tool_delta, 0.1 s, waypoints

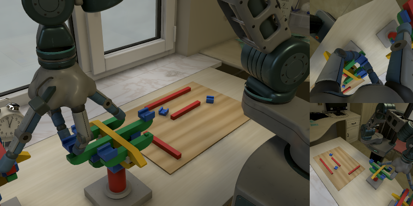R -156 343 440, 0 100 0, -69 0 73, 25, tips 0 -22 157, 119 0 142, 0 22 158, -116 0 145. Base. Camera 568, 0 51 86, 100 -1 0

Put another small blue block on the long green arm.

R500500502500500500496t500502499i500500500m500498499r500500500 B500500500
